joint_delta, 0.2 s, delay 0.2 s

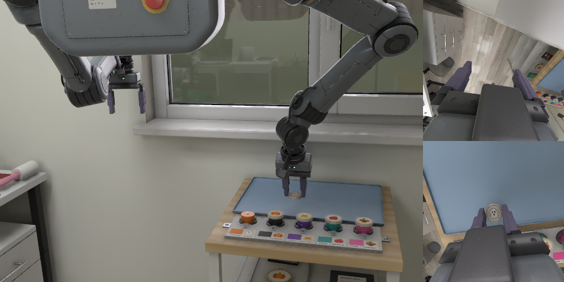R joints 51 56 -106 100 -24 -41 123, 393 -316 62, 34 -6 -94, -16 -99 0, 37. L joints 34 -5 11 73 -32 -109 25, 599 229 264, 0 0 -100, 0 -100 0, 94. Torso joints 699. Base. Camera -943 -260 586, 95 13 -27, 12 -99 -4

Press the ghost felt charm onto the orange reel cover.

R461445494589480360572498 L500499501502500498500500 T499 B500500500
